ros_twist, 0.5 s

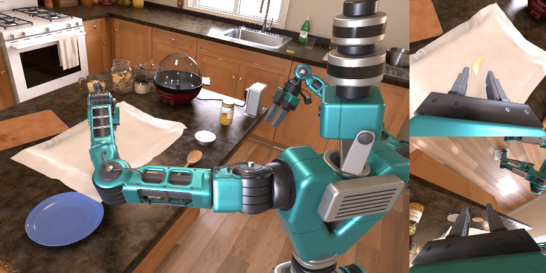R 505 -84 143, -11 44 -89, -99 -9 8, 40. L 584 519 120, 64 -5 -77, -8 -100 0, 40. Camera -408 508 700, 80 -29 -53, -28 -96 9

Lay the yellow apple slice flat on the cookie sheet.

finished: true
